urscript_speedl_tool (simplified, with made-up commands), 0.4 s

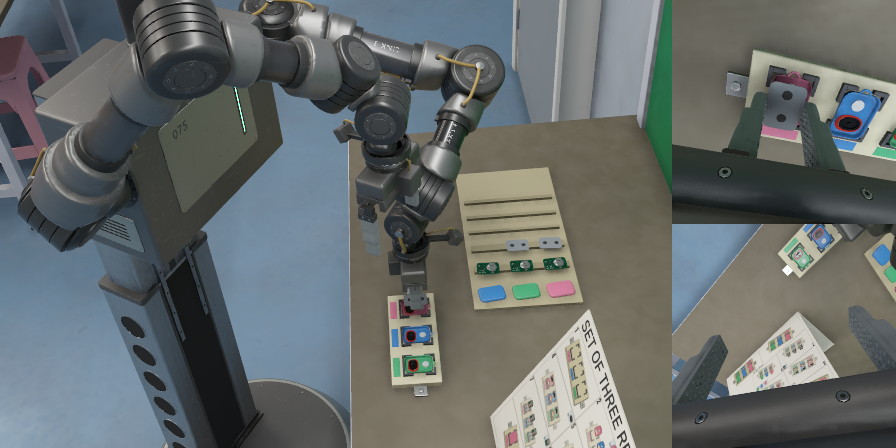R -15 928 994, 0 100 0, 52 0 85, 110. L 12 1303 1181, 0 100 0, 0 0 -100, 31. Camera 1349, -7 68 73, 99 11 0

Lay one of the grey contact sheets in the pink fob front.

right: speedl(in_tool([0.000, 0.000, 0.000, 0.00, 0.00, 0.00]), a=5)
right: rq_move(0)
left: speedl(in_tool([-0.006, 0.007, 0.028, 0.00, 0.00, 0.00]), a=5)
left: rq_move(187)
